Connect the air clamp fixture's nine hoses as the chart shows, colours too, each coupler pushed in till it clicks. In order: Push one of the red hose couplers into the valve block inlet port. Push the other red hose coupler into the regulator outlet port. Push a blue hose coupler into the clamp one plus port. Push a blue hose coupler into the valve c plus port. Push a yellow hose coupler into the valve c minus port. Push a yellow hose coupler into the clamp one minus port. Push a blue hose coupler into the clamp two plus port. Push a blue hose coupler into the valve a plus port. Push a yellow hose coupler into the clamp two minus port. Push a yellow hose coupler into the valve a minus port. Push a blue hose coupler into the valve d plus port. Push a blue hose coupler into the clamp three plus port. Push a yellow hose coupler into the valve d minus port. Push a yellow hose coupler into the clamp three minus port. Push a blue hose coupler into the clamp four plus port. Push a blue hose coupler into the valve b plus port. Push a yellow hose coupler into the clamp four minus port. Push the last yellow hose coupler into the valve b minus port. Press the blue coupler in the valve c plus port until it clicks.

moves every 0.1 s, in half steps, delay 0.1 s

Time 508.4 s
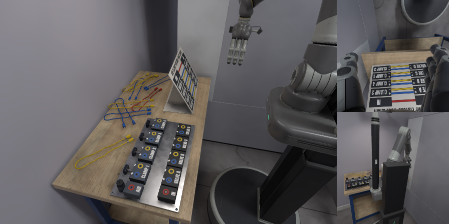C540 R599609507500600500465500406152t500408676i530590678m500590678r470590678e637493429

hold
Ri500503499r500503499
Ri500513494r500513494
Ri500520490r500520490
Ri500528483r500528483
Ri500522485r500522485
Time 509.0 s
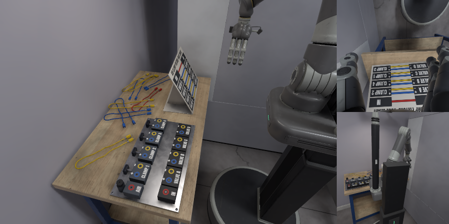C540 R599609507500600500465500406152t500408676i530606671m500590678r470606671e637493429

Ri500512491r500512491
Ri500506495r500506495
hold
Rt500501500m500499500
R494498485t500509500m500491500
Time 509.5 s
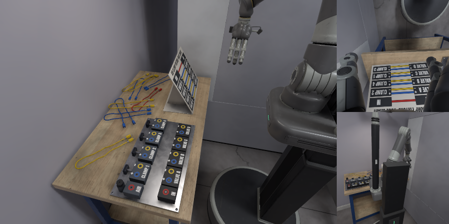C540 R599609507500600500465500406152t500407676i530623658m500590678r470623658e637493429

R482498461500502500500t500512500m500488500
R468496432500504500500t500511499m500489499
R458494409500506500500t500509499m500490499
R456492399500508500500t500508500m500489500
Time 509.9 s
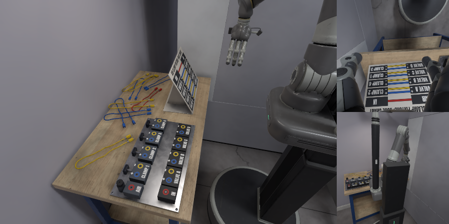C540 R595608499500600500463500407136t500418676i530623658m500578678r470623658e634491422

R453492395500506500500t500507500m500488500
R452494394498506501500t500507500m500488500
R450494395498506501500t500507500m500488500
R450492395497506500500t500507500m500488500e464502400
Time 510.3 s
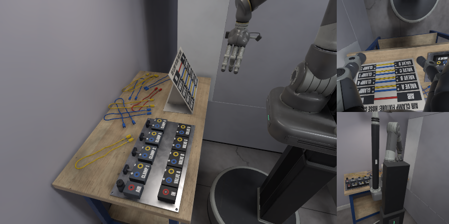C540 R584607476500600501458501409114t500427676i530623658m500564678r470623658e624487401

R452492394497506500500t500508500m500488500
R458494405498506501500t500509500m500488498
R466494426498504501500t500510499m500488492
R472496438496504501500t500510500m500488487
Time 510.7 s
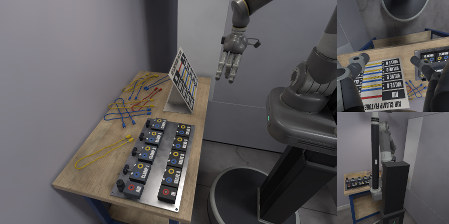C540 R575606456501600501454501411094t500434676i530623658m500551678r470623658e617489378

R473496443497504502500t500510500m500488485e520502473
R471496440498504501500t500509500m500489490e539498489
R472496438t500509498m500490495e542498499
R473496443497504500500t500511490m500491498e537498503
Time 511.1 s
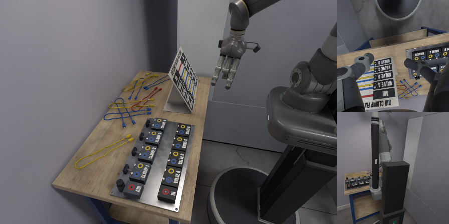C540 R568605440500600501451501413064t500446676i530623658m500533662r470623658e622490370

R477496452t500512486m500487499e528498504
R484498465498502501500t500512484m500495499e520498503
R491500481t500511489m500495500e510498503
R498500497t500509495m500496500
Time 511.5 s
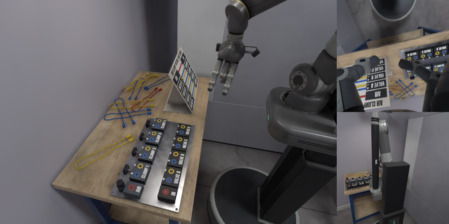C540 R563604429500600501449501414036t500461663i530623658m500521660r470623658e628490370

Rt500507499
Rt500505501
Rt500506501
Rt500506500 B500500498
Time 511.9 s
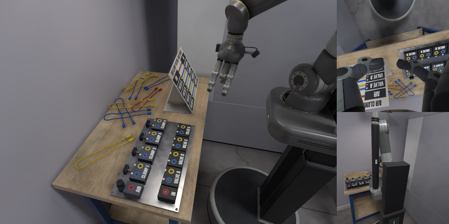C540 R563604428500600500449500414024t500471658i530623658m500518660r470623658e628490370

Rt500506500 B501500491
Rt500505500 B501500480
Rt500505500 B502500470
Rt500502498i500500499m500496498r500500499 B503500461
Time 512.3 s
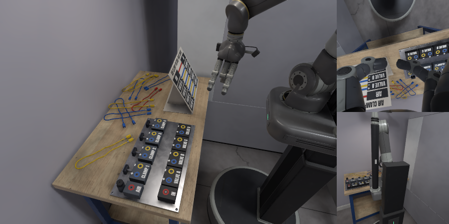C540 R564604431500600500446500416017t500477658i530623658m500517660r470623658e628490371

Rt500502499i500501499m500500501r500501499 B503500452
R500500503t500501500i500503497m500501501r500503497 B503500444
Rm500502501 B504500438
B505500432
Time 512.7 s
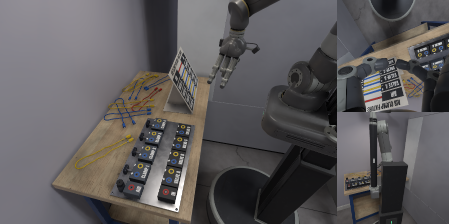C540 R569604443500600500435500424014t500479657i530622660m500516660r470622660e624489374

R500500500 B505500427
B505500424
B505500422
B505500421
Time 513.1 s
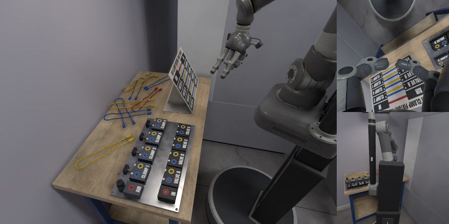C540 R581604459500600500420500441014t500480658i530622659m500517660r470622659e619489379

B505500422
B505500424
B505500428
B505500432
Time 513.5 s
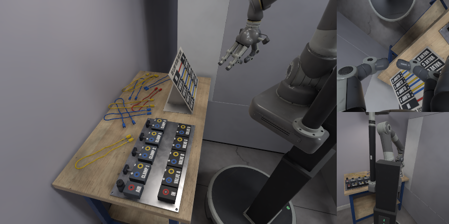C540 R598604472500600500408500461014t500480658i530622659m500517660r470622659e616489386

B505500438
B504500445
B503500453
B502500462
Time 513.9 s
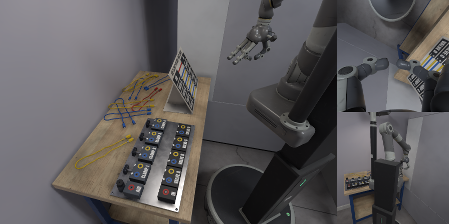C540 R613604481500600500402500480014t500480658i530622659m500517660r470622659e614489393

B502500472
R498500500 B502500482
B501500492
B506500499
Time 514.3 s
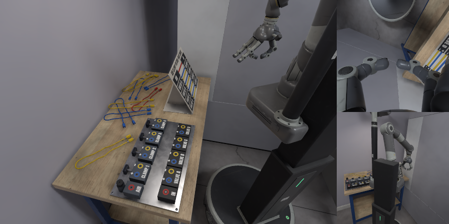C540 R621604483500600500401500489014t500480658i530622659m500517660r470622659e614489396

B518500501
B533500500
B545500499
B553500499
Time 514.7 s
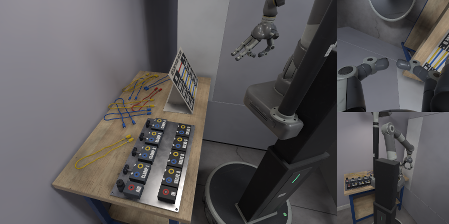C540 R619604490500600501401500489014t500480658i530622659m500517660r470622659e612490403

B557500498
B556500499
B550500499
B540500499
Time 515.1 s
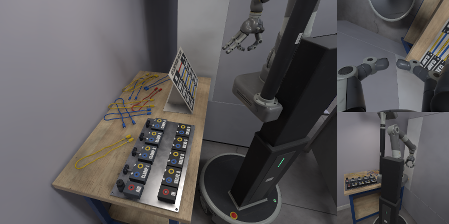C540 R612604514500600500401500489014t500480658i530622659m500517660r470622659e605490426

B528500500
B513500500
B503500503
B500500511
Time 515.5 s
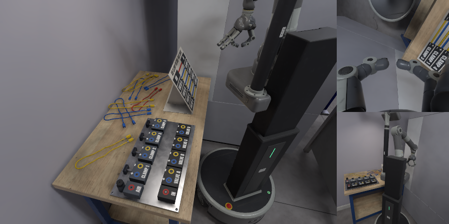C540 R608604527500600500401500490014t500480658i530622659m500517660r470622659e602489439

B500500520
B501500528
R498500500 B502500535
B502500542
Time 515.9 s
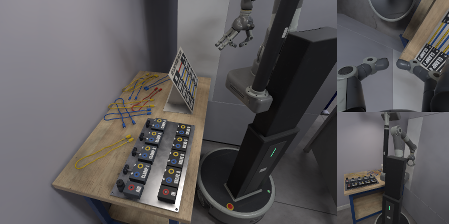C540 R604604526500600500401500484014t500480658i530622659m500517660r470622659e601489438

B502500549
B503500555
B503500561
B503500566
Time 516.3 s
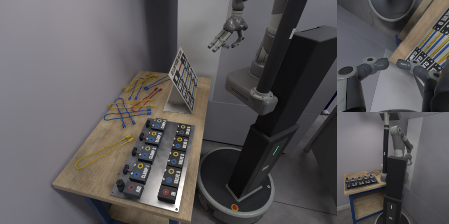C540 R591604523500600500405500470014t500480658i530622659m500517660r470622659e601490435

B503500571
R499500497 B504500575
B504500577
B504500579
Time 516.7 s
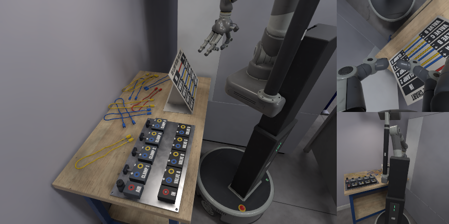C540 R575604516500600500412500453014t500480658i530622659m500517660r470622659e602490432

B504500581
B504500581
B504500580
B504500579
